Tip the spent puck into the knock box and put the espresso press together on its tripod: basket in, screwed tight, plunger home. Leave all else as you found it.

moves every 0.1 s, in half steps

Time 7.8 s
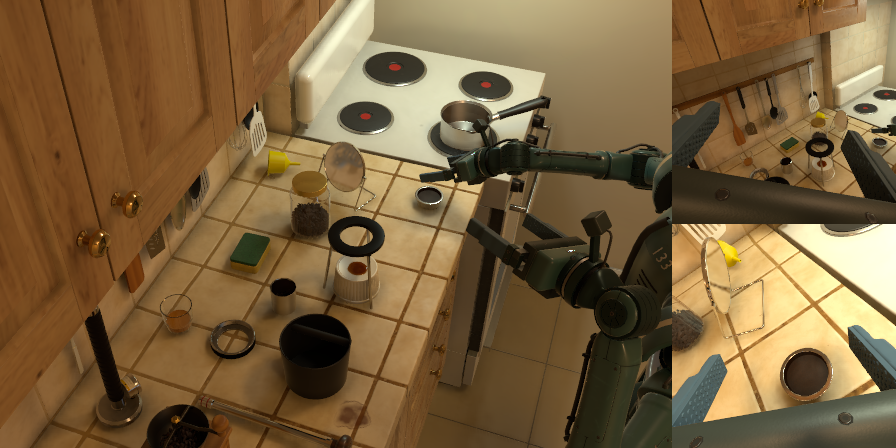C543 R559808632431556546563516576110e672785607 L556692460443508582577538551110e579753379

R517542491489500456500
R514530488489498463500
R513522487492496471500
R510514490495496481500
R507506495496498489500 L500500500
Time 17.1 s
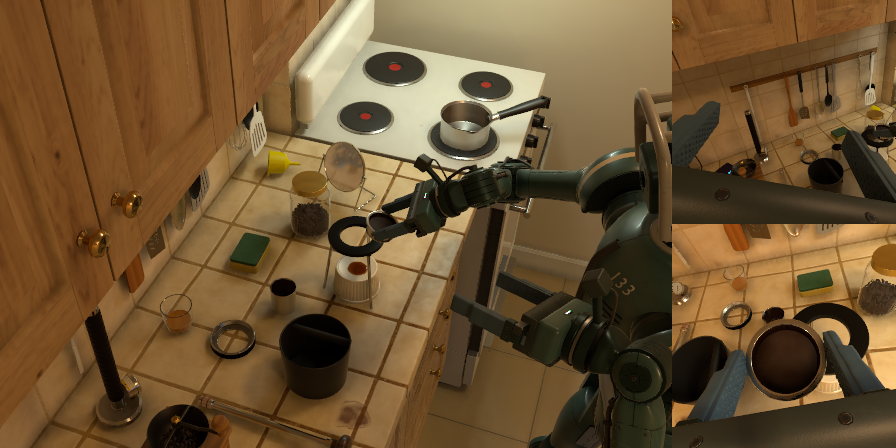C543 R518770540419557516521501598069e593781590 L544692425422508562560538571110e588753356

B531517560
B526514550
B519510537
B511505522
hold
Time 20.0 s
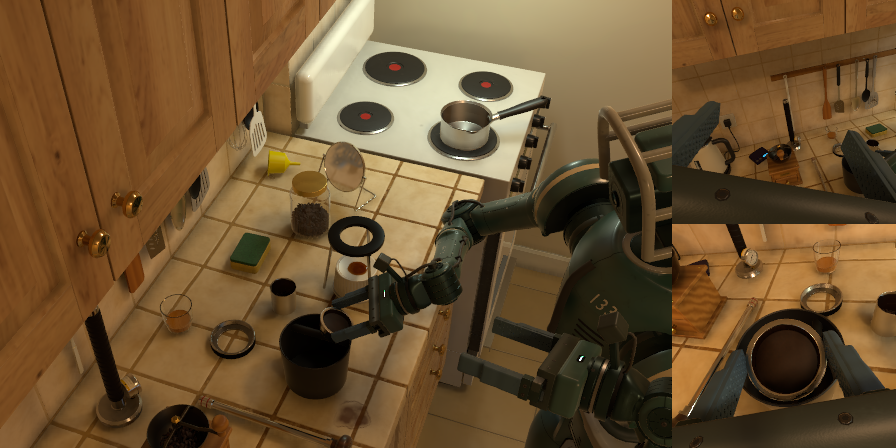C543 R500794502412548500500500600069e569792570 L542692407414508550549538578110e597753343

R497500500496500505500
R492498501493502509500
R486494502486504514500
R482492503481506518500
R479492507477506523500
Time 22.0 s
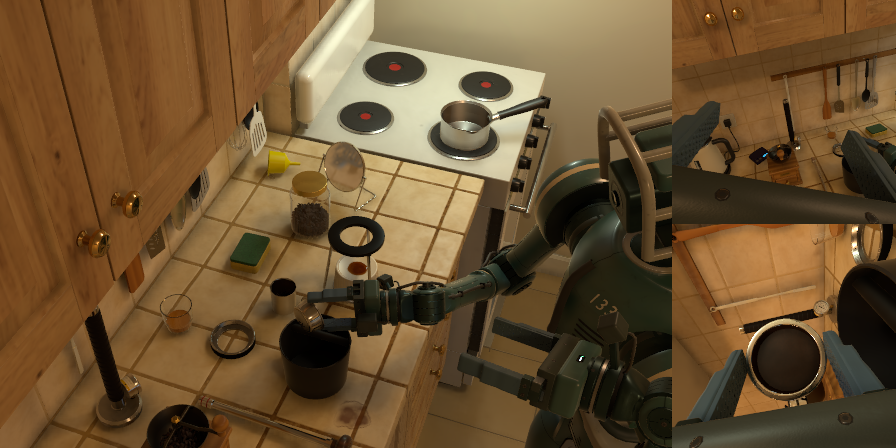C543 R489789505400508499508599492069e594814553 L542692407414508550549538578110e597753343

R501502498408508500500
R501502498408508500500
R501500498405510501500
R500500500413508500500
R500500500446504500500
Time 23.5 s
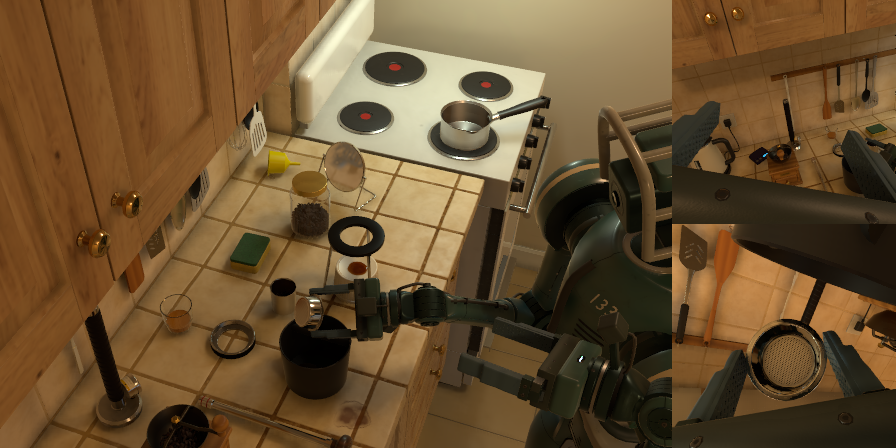C543 R489789505400508499505559420069e604819533 L542692406414508550549538578110e597753343

R499498502591492498500
R499500502591492498500
R499498502591492501500
R499498502591492501500
R499500502590492500500
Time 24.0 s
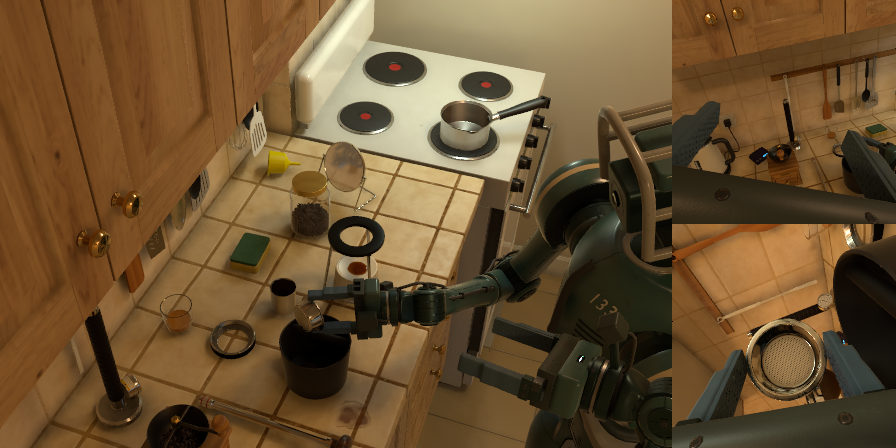C543 R489789505400508499508599485069e594814553 L542692407414508550549538578110e597753343

R500500500590492500500
R500498500591492498500
R499496502585494499500
R496494502552496498500
R492490504521498496500
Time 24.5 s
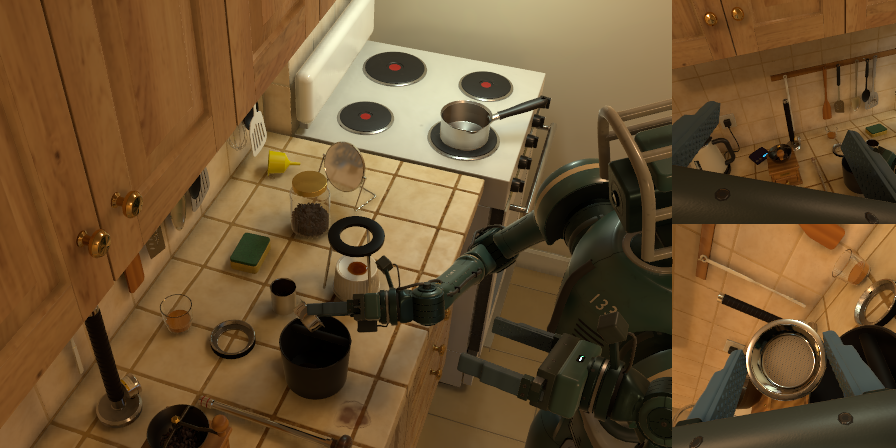C543 R488789505400509500507577564069e584806564 L542692407414508550549538578110e597753343

R484486508509498489500
R476488514509500482500
R464492520514500476500
R457498522518500471500
R456506524519498469500
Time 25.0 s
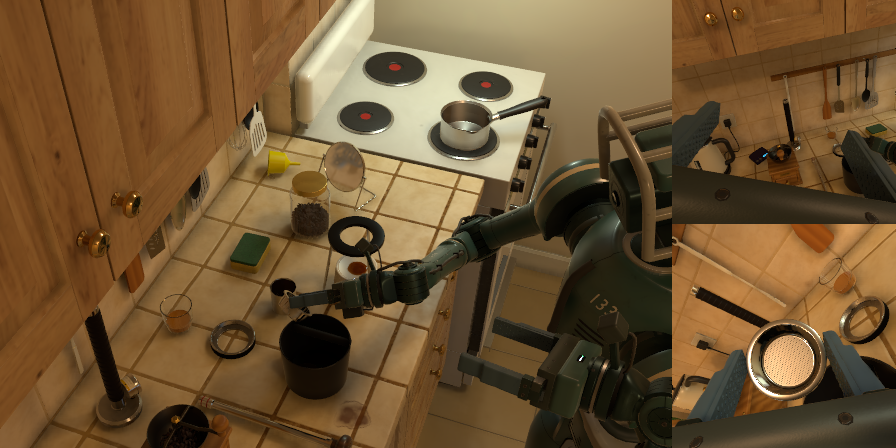C543 R480786509404526501519566573069e573799566 L542692407414508550549538578110e597753343

R456514524519498469500
R456518526519500469500
R460524524518500468500
R461528523519498467500
R464532523521498468500
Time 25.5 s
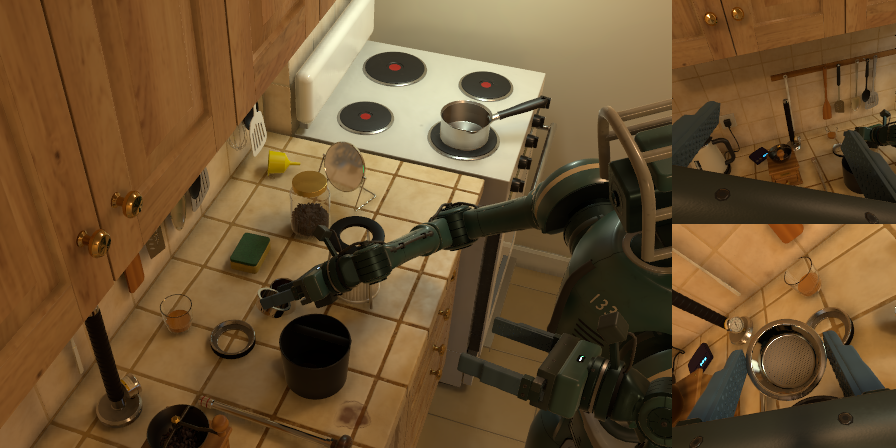C543 R469792515415553508534542584069e561790564 L542692407414508550549538578110e597753343

R468536521519500469500
R473542514519500469500
R481548508519498469500
R488550503519498469500
R493546499518500474500
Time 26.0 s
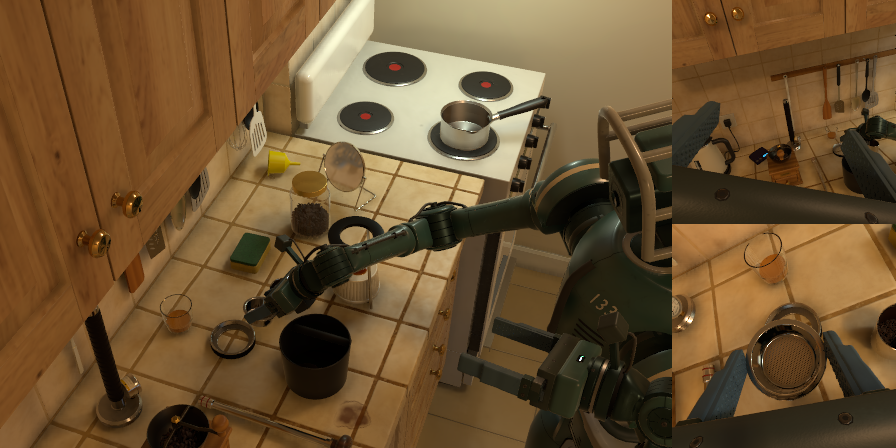C543 R462805519434573519541514590069e552784557 L542692407414508550549538578110e597753343

R497540495516500477500
R498528496511500483500
R500518497506500489500
hold
hold
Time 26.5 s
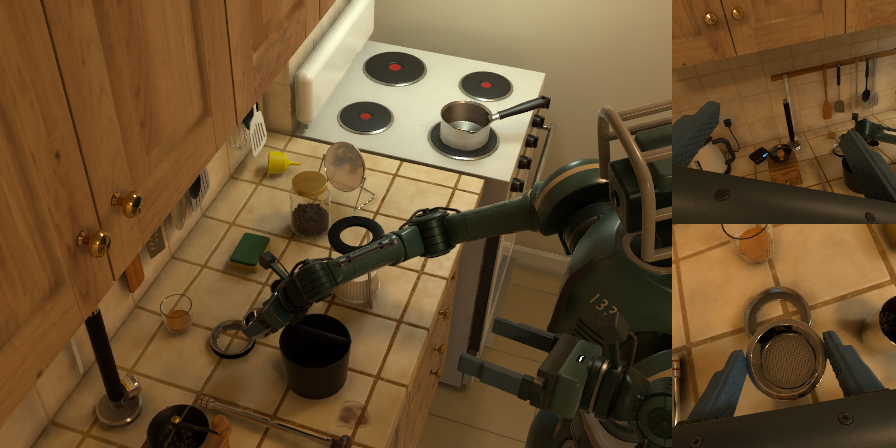C543 R461811518444579526542500591069e549782551 L542692407414508550549538578110e597753343

R500500500
hold
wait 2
R490498503
R477498507
R460506512
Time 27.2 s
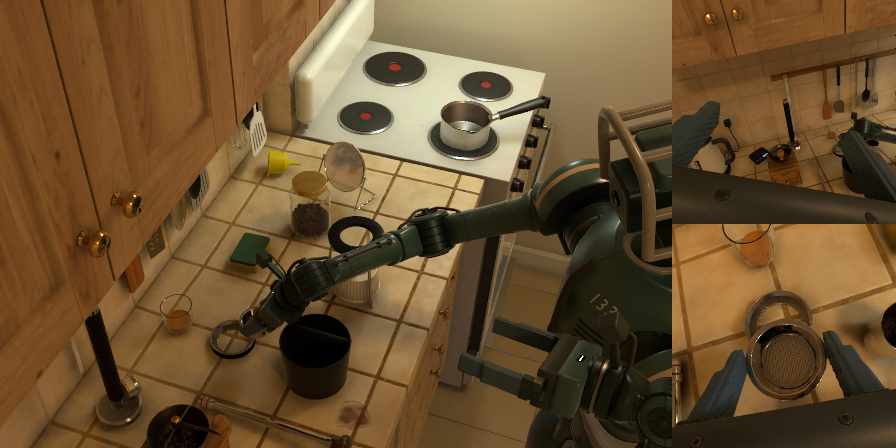C543 R459811519444579526543500591069e548781550 L542692407414508550549538578110e597753343

R449518516
R446534516502498501500
R450546514
R468550508
R485546503
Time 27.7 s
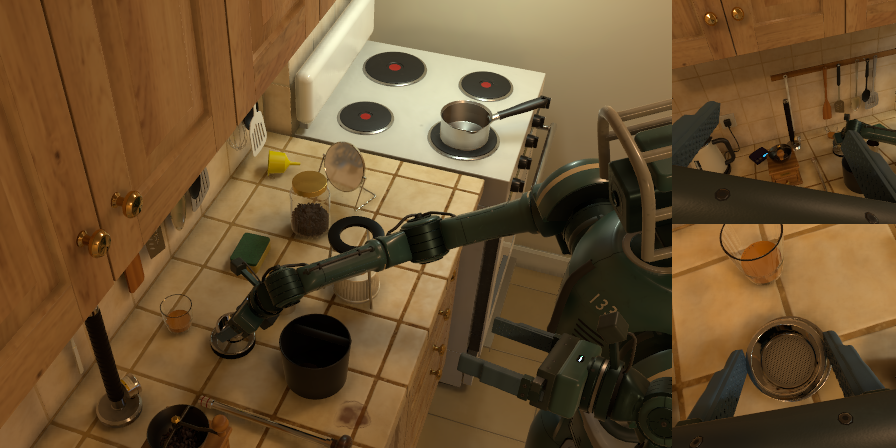C543 R446821522444579526542499591069e544778542 L542692407414508550549538578110e597753343

R495538503
R499526502
R500514500
R500508500500500500538
R500504500
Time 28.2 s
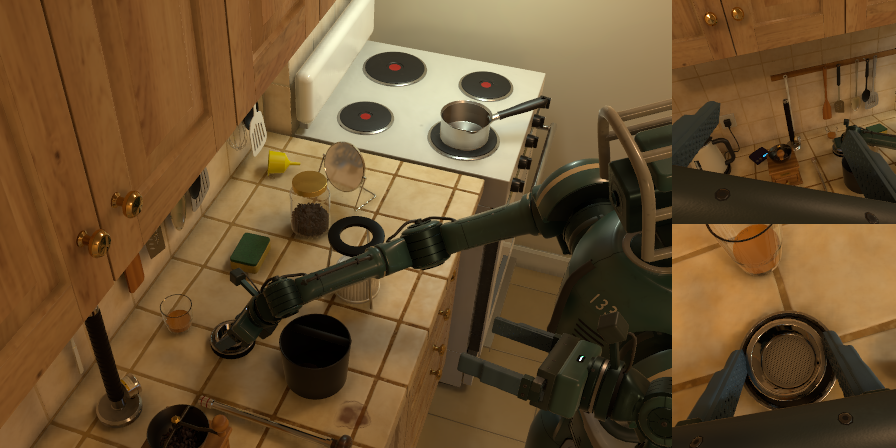C543 R445827523444578526542500591069e544779540 L542692407414508550549538578110e597753343

hold
hold
R500502497
hold
hold
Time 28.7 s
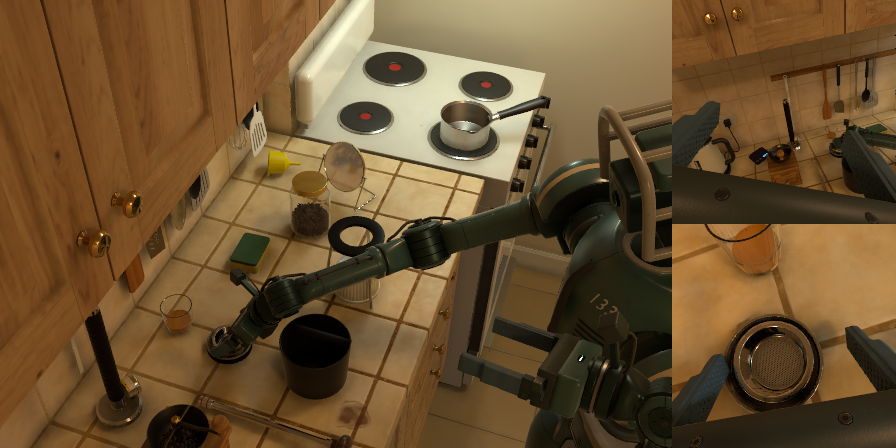C543 R445827523444578526542500591106e544779540 L542692407414508550549538578110e597753343

hold
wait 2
R498498499500500500504
R498496499
R495494491498500496500
R493496487
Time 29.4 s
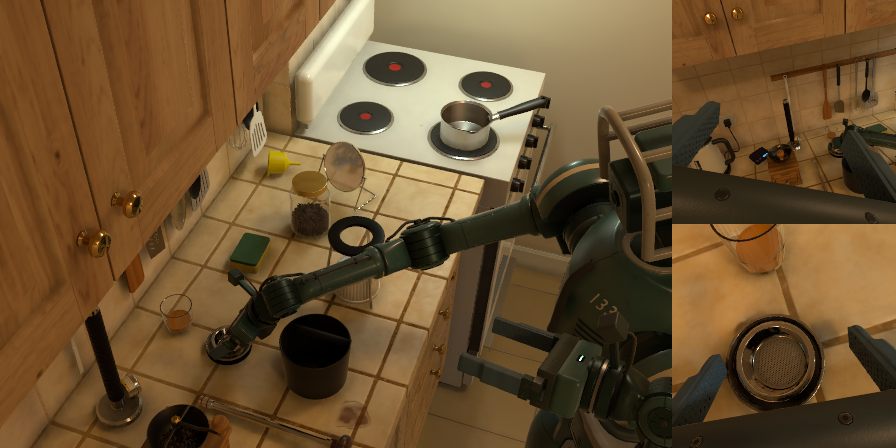C543 R445827521445580525542500591110e544779539 L542692407414508550549538578110e597753343

R493504487498500496500
R495516491498500496500
R498518493
R500514497
R500508500
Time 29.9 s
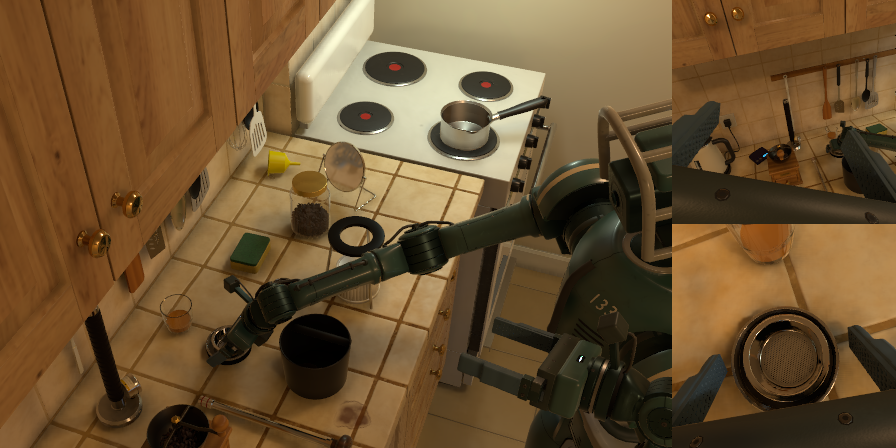C543 R444830519447581525542500591110e542777534 L542692407414508550549538578110e597753343

hold
hold
R500500500498500499469
hold
hold
hold
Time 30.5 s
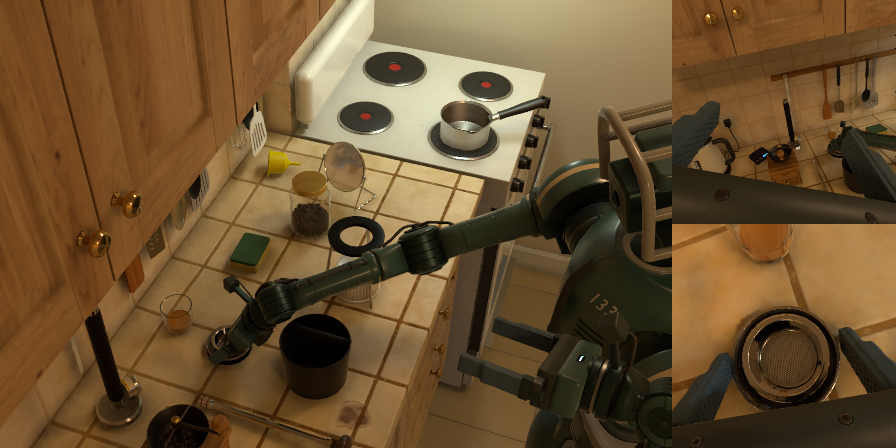C543 R444830519447581524542500591093e542777534 L542692407414508550549538578110e597753343

hold
hold
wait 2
R500492500
R500482500
R501462496
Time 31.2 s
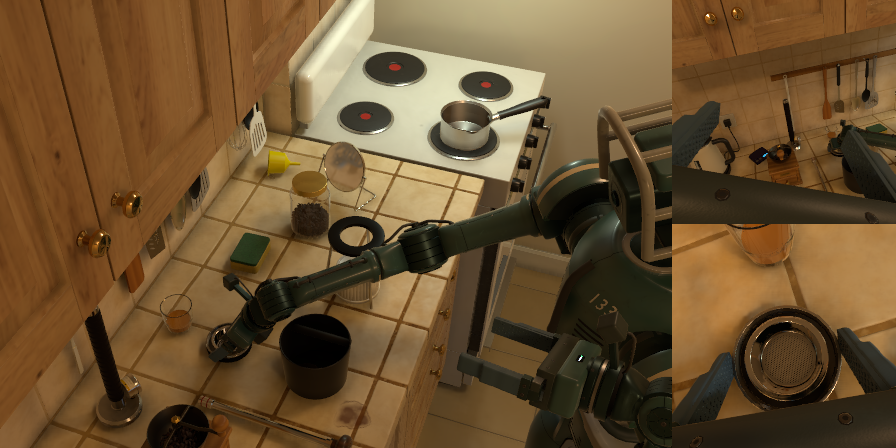C543 R444828519447581524542500591092e542777535 L542692407414508550549538578110e597753343

R503448492500498500500
R511434480500492500500
R521426468500484500500
R531422455500478500500
R539422444500472500500
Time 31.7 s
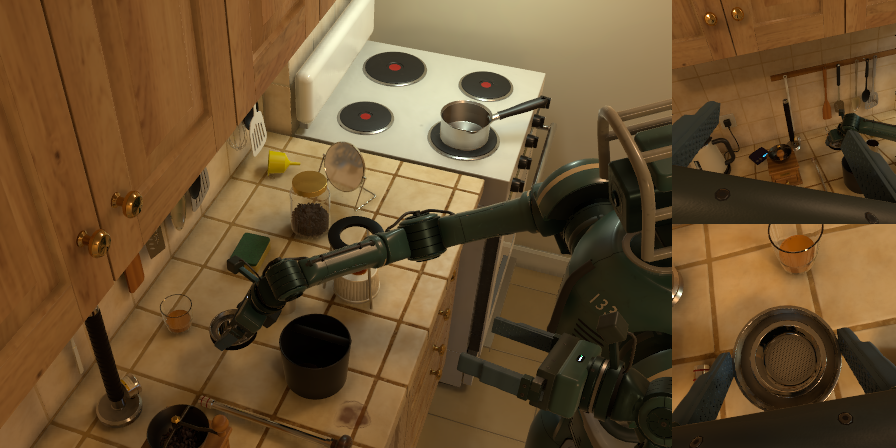C543 R449809511444581517529500596092e543776542 L542692407414508550549538578110e597753343

R545426437500470500500
R551432433500470500500
R559438432500468500500
R566442433500468500500
R572450432501470498500
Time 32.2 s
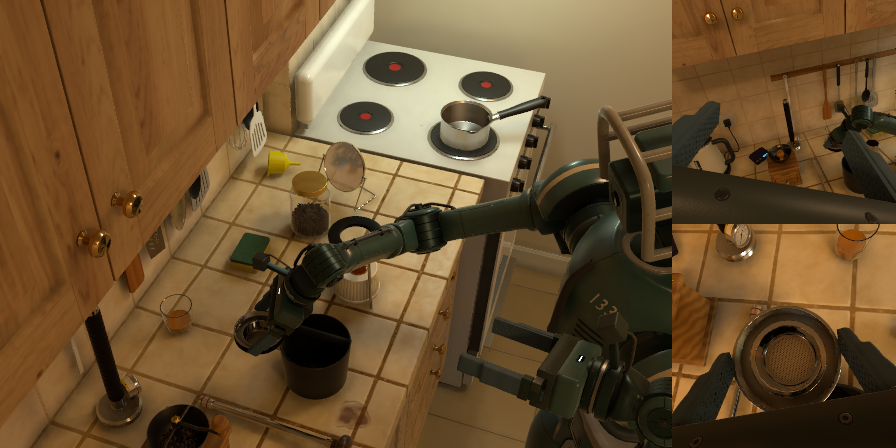C543 R466791493441581501501500600092e544775546 L542692407414508550549538578110e597753343

R576456430501468498500
R579462433498468499500
R585464435498468499500
R587466436500468500500
R586466433500468500500
